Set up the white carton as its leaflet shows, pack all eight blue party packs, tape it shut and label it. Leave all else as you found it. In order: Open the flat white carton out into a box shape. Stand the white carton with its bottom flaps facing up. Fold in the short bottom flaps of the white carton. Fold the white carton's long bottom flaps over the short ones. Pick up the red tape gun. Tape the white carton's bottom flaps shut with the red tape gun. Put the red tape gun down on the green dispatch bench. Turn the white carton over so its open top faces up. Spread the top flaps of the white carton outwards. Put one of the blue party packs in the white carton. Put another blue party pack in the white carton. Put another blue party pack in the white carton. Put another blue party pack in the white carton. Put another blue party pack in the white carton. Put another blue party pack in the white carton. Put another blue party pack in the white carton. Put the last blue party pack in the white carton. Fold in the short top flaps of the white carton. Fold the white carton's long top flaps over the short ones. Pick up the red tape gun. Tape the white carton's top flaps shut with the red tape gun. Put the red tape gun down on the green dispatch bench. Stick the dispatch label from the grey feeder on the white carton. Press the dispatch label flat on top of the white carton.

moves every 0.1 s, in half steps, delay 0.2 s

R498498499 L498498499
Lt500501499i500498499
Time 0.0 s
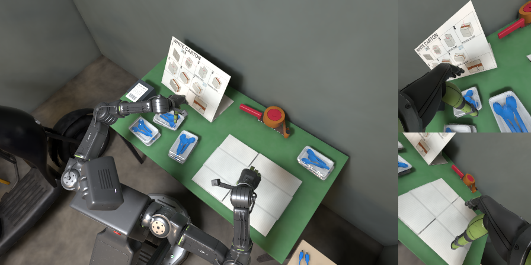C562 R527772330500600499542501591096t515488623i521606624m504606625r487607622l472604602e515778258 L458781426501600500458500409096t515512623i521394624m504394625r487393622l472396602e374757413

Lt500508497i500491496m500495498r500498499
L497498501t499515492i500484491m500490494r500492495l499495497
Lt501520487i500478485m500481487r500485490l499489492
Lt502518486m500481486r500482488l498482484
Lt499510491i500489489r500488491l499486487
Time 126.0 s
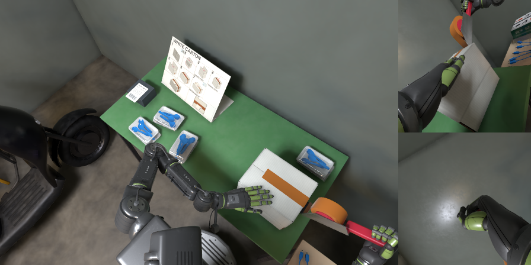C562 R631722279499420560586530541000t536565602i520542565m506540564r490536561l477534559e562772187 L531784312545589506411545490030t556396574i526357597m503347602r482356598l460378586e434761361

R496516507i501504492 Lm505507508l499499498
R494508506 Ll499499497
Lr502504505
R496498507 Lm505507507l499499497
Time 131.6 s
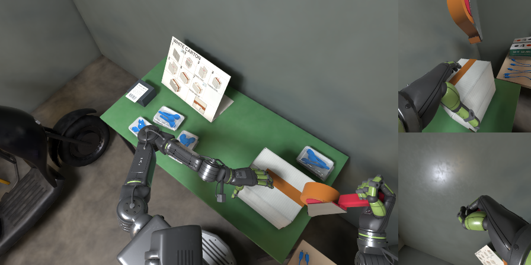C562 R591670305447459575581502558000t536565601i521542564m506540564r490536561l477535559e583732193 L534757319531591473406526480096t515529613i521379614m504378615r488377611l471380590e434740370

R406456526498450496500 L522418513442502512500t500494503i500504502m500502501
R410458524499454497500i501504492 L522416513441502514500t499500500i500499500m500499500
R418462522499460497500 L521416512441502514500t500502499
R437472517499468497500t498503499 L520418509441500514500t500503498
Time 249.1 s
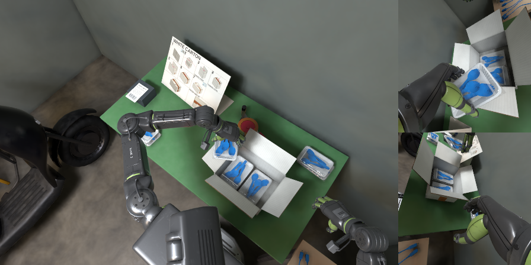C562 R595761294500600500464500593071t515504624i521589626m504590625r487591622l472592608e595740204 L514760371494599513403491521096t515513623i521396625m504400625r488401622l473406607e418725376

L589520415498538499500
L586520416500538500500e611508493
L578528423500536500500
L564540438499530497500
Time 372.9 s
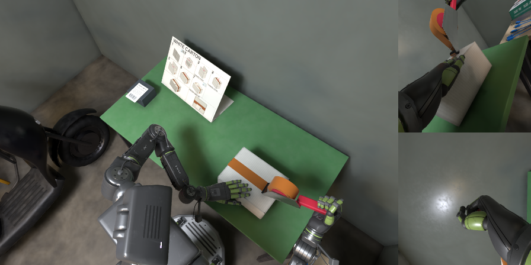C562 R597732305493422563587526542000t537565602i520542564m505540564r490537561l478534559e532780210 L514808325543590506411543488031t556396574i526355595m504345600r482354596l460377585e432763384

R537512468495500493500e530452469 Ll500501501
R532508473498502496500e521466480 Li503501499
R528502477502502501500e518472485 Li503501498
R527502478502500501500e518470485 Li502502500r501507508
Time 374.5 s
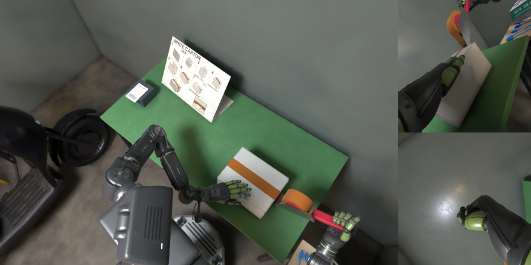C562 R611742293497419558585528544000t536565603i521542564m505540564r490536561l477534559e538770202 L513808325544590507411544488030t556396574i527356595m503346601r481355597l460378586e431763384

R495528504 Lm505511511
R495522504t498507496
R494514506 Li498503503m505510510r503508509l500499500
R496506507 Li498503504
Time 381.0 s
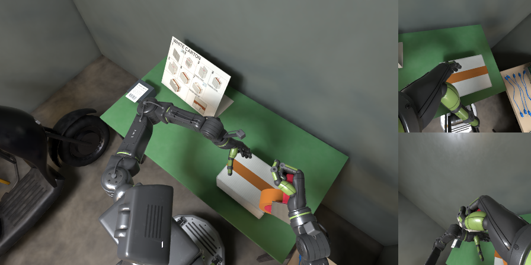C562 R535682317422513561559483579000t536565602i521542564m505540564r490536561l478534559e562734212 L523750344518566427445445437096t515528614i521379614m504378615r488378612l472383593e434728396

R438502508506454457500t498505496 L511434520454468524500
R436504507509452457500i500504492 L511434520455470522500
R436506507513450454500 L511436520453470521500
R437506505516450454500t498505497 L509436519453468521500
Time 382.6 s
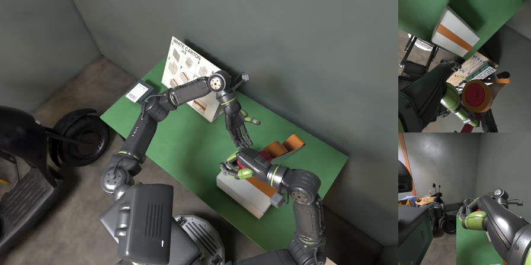C562 R505687317426567501460455580000t536566602i521542564m505540564r490537561l478534559e565731262 L532710355557500418508401506096t515528614i521379614m504378615r488378612l472383593e441721394

L517494459496500500500t500499500i500501500m500501500r500502501l499500500e521498492
L523494449496500500500t500495503i500503502m500502501l499500500e525498489
L526494448497498501500t500498501i500501501m500501501l500499500
Rl499506485 L526494452t500494503i500503502m500502501
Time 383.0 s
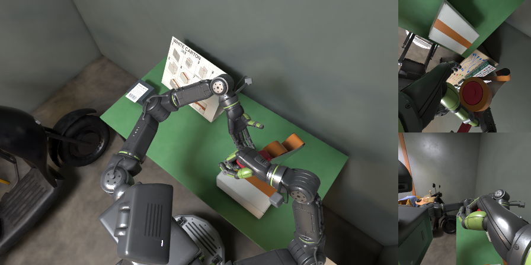C562 R505687317426567501460455580000t536565602i521542564m505540564r490537561l478534559e565731262 L536709348557498418509401509096t515526615i521380615m504379616r488379612l471384594e444720393

L523496460t500501499i500500501m500501501
L520498465i500499500
L517498471i500499499
L512496475
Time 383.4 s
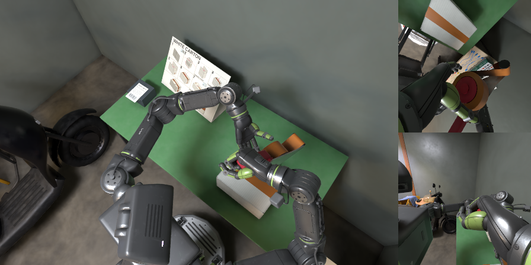C562 R505687317426567501460455580000t536565602i521542564m505540564r490537561l478534559e565731262 L541708340558498418509401509096t515523616i521381616m504380617r488380613l472383592e448719391

L508496482
hold
L498498496
Lt500499502i500502502m500503503r500502502l500502502
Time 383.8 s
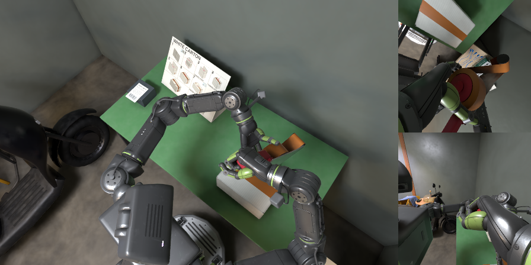C562 R506687317426567501460455580000t536565602i521542564m505540564r490537561l478534559e565731262 L545708335558498418509401509096t515525615i521381615m504380617r488380613l472383592e452719389

Rt498504498 Lt500496503i500503503m500505503r500504503l500503503
Li500504503m500505504l500503503
Lt500496502i500506504m500506504r500504503l500504503
Li500506504m500505503r500504503l500505504
R497496498503500495500 Lt500498501i500506503m500506503r500504503l500505504
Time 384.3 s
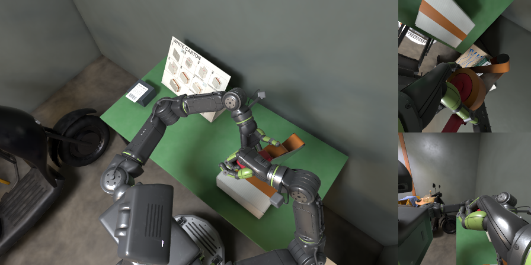C562 R505687317426567501460455580000t536565602i521542564m505540564r490537561l478534559e565731262 L545708335558498418509401509096t515523617i521383618m504385620r488383615l472386595e452719389

Lt500498501i500501500m500506503r500505503l500505504
Lt500497501m500505502r500505503l500504503
Lt500497502m500505501r500505503l501507504
Lt500496503m500505501r500505502
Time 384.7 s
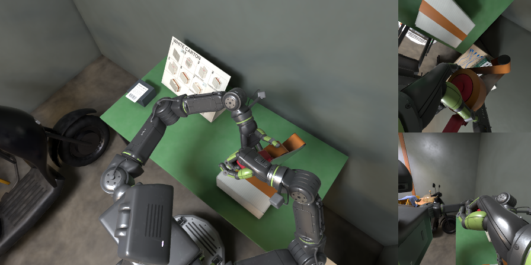C562 R505687317426568501460455580000t536565602i521542564m505540564r490537561l478534559e565731262 L545708335558498418509401509096t515520619i521389621m504391624r488387619l471391599e452719389

Lt500496503m500501500r500506501
Rr499506489 Lt501489503i500505502m500503501r499504500
Rt497504497i500504493 Lt501474505i499512504m500508501l500499500
Lt501461504i499519505m500514501r500505501
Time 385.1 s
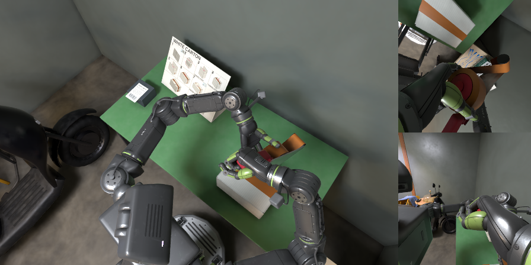C562 R505687317426567501460455580000t536565602i521542564m505540564r490536561l478534559e565731262 L544708335558497418509401509096t514520620i521387620m504393625r488394621l472398603e452719389

Li499519505m501516501r501506502
Lt500471502m501517501r501507502
Rt498503498m501502496 Lt499473502r501508502
Ri501504493 Lr501509502
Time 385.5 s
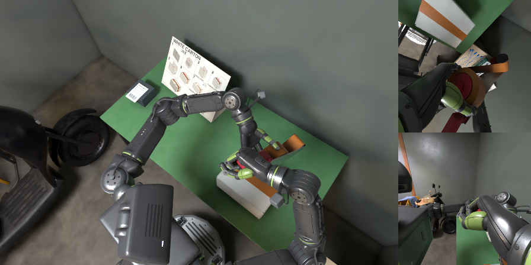C562 R506687317426567501461455581000t536566601i520542564m506540564r490536561l478534559e565731262 L544708335558498418509401509096t516508623i521390620m503393625r487395622l472397603e452719389

hold
Rt498503499
hold
Lt497473501r502509502
Rr500506488
Rm500501496
Lt496474501i499521506m502520502
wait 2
Ri501504493 Lt495475501
hold
Rm500501496
hold
R496496500502500497500t499500500i500499500m500500499r500500498l501500498 Lt494475501r503510502
Rt502501500i500498509m500499503
Rt514512495i501510538m500502528r500498509l501501500
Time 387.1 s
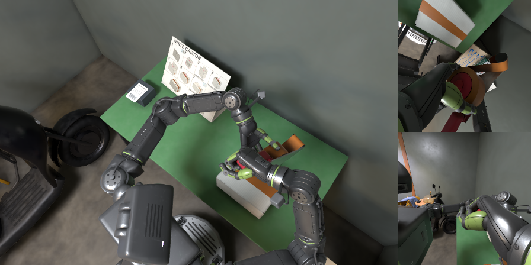C562 R506687317425567501461455581000t536565602i521542564m506540564r490536561l478534559e565731262 L544708335558497418509401509096t516508623i522387620m503391625r487394621l472397603e452718389

Rt521525486i505554553m499538558r498516544l498505521
Rt518534477i506596528m499597546r493568557l489537543 Lt493476501i498522506m502521502r503511502
Rt508534471i505589499m499605515r493602531l482576531
Rt497521481m500579480r494596492l485580506
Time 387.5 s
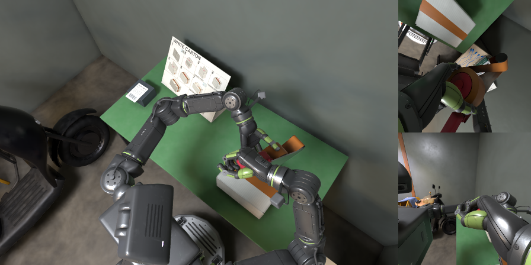C562 R506687317425566501461455580000t550569602i521550602m505541594r490534575l477534565e565732262 L544708335557498418510401510096t515508623i522387619m503390625r487393621l472397603e453719389

Rt498509490m500520489r499543484l490551486
Rt497503497i500501498m500503497r500512491l499518488
Rt501499501i498480510m500483509r501495503l500505495
Rt504497502i497457509m500463509r502475510l502490506 Lt494478501i497523506r502512503
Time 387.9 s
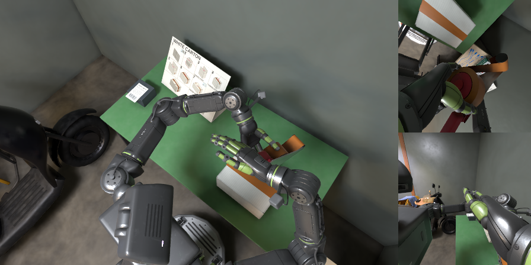C562 R505687317426568502461455580026t558603574i527639602m504648608r483639604l461614593e565731262 L545709336557497418509401510096t515507623i522387619m504390625r488393621l472397603e452719389

Rt506495503i497448501m500451504r503452507l505469509
Rt504495504i499466495m501457493r503451498l506458505
Rt501497504i500484496m501474491r502468493l504467496
Rt501497503i500494497r501487495l502481494 Lt495478501m501522502r503510503
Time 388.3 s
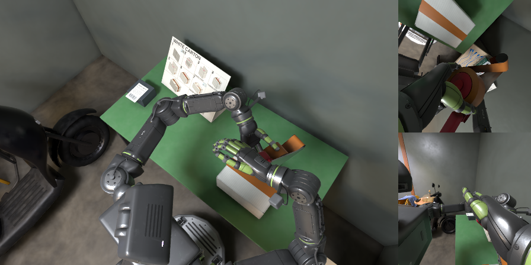C562 R505687317427568502461455580000t562600576i524598611m504610620r485613614l463606597e565731262 L545709335557497418509401509096t514507623i522387619m504390625r488393621l472397603e452719389

Rt501498502r500494497
Rl501495498
Rl501497498 Lt496478501r502512503
hold
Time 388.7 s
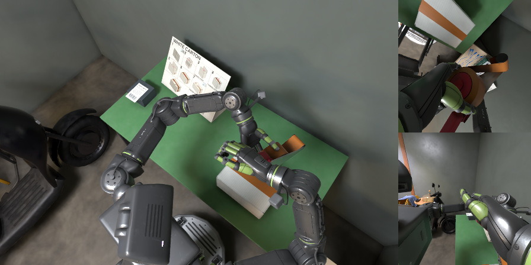C562 R505687317427568502461455580000t564596580i523581605m505584611r487581607l467571593e565731262 L544709335557497418509401509096t514507623i522387619m504390625r488392621l472397603e452719389

R505488503
R513474510
R519462516
R521454519 L496498502
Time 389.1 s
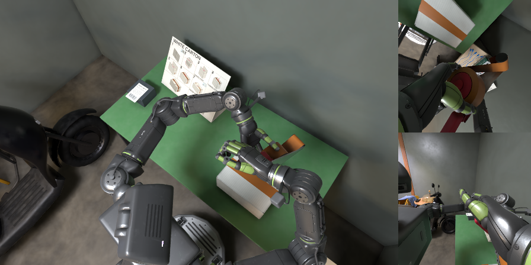C562 R507685318426568502461455580000t565595580i523580605m505584611r487579605l468568591e565730262 L544708335557497418509401509096t514507623i522387619m504390625r488393621l472397603e452719389

R519454518 L495510513508506498500t497478501i497524506
R514462515 L493526528516512496500
R518466513499502502500 L492546546527520493500
R523464511498504503500 L490562561536528491500
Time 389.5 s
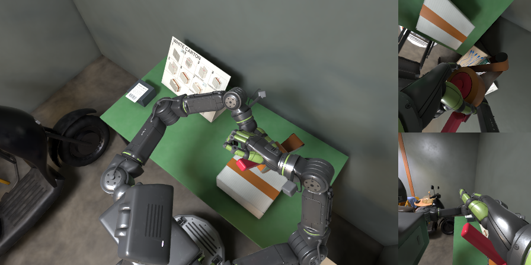C562 R512676322426567501460455580000t565595580i523580605m505584611r487579605l468568591e564721268 L544712338554502416508400503096t515507623i522388619m504390625r488393622l472397603e452719389

R534458513498504503500 L487574569542532488500
R540452514499506506500 L488580572547534488500
R537454512499506506500 L487580574548536489500
R527464509498504503500 L485580573548536489500
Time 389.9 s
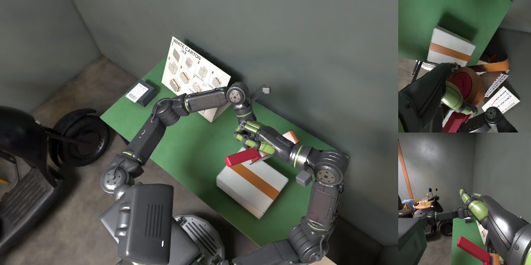C562 R518669325424566502463455582000t565595580i523580605m505584611r487579605l468568591e563716269 L542726350538521410498403477096t515507623i522388619m504390625r488393622l472397603e452720389

R514478504499502502500 L485580573548536486500e493502505
L485580573548536486500
L485578573549534487500
L485582570549534487500
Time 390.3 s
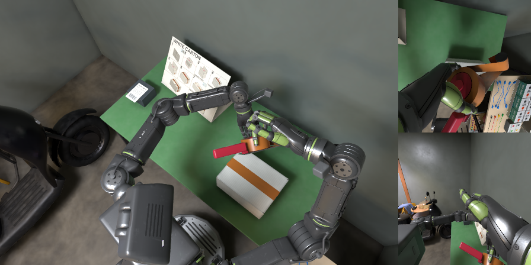C562 R524662327423563503467455583000t565595580i523580605m505584611r487579605l468568591e562709271 L539745367517550415479418447096t515507623i522388619m504390625r488393622l472397603e451721389

L485580570549536487500
L485582570548536489500
L484580567547536488500
L484582567548536486500e473526510
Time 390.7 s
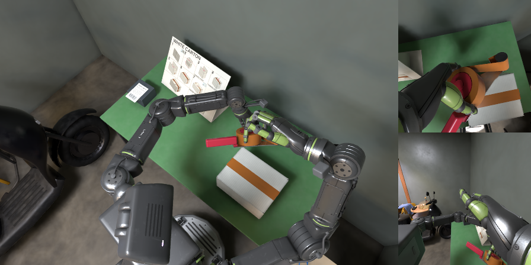C562 R524662327423563503467455583000t565595580i523580605m505584611r487579605l468568591e562709271 L536765383503577436456443430096t515507623i522388619m504390625r488393622l472397603e447725391

L483582569548534486500e469526510
R497498498 L483582569549534487500
L483578562547534488500
L486570556542530488500t497477501i497524506r504511502
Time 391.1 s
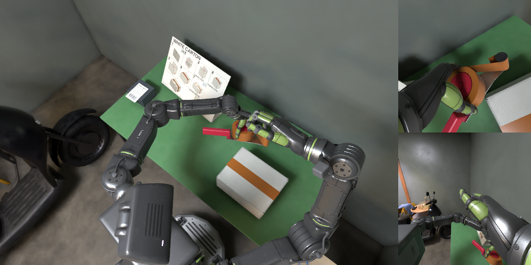C562 R524662327423563503467455583000t565595580i523580605m505584611r487579605l468568591e562710271 L532786401498595470431477431096t515507623i521388619m504391625r488393622l472397603e438733394

L488554544533524491500
L492538530523518493500
L495518516512510495500
L496504502505502499500
